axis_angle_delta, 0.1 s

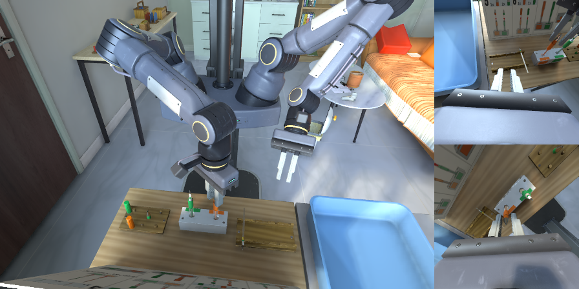R 557 34 900, 0 0 -100, -69 -72 0, 20. L 470 212 907, 74 -21 -64, -27 -96 0, 15. Base. Camera 968 84 1401, -78 -8 -62, -11 99 0

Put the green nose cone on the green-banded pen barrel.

right position: -0.1 0.1 0.4; rotation: -0.73 0.51 0.45 0.1
left position: 0.0 0.0 0.0
base: 0.0 0.0 0.0
